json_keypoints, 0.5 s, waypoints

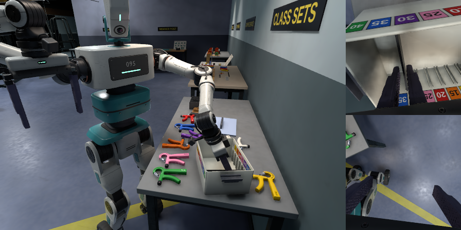R 291 -369 386, 0 0 -100, 0 -100 0, 128. L 610 121 72, 30 31 -90, -72 69 0, 15. Base. Camera 889 -494 606, -64 65 -40, 72 70 -1
{"right": {"points": [291.0, -369.2, 506.1, 291.2, -295.2, 386.1, 291.0, -443.2, 386.1]}, "left": {"points": [574.3, 83.4, 180.2, 597.9, 133.1, 72.2, 622.9, 108.9, 72.1]}, "base": [0.0, 0.0, 0.000]}

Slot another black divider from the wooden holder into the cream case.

{"right": {"points": [291.1, -368.9, 506.0, 291.3, -294.9, 386.0, 291.2, -442.9, 386.0]}, "left": {"points": [559.3, 97.2, 259.7, 582.2, 149.2, 152.1, 610.8, 121.5, 152.2]}, "base": [0.0, 0.1, 0.001]}
